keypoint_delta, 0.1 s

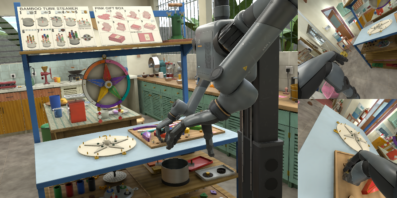R 51 533 1558, 1 100 0, -99 1 16, 4, tips 16 36 124, 24 57 125, 6 56 125, -13 40 61. L 108 298 784, -19 98 8, 91 20 -36, 96, tips 17 13 122, 29 -106 123, 6 -107 125, -18 -107 121. Base. Camera 1381, -1 18 98, 100 7 0

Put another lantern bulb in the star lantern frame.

R500500500495499501504499499t501511497i499493498m500496498r500500497 L500500500 B500500500
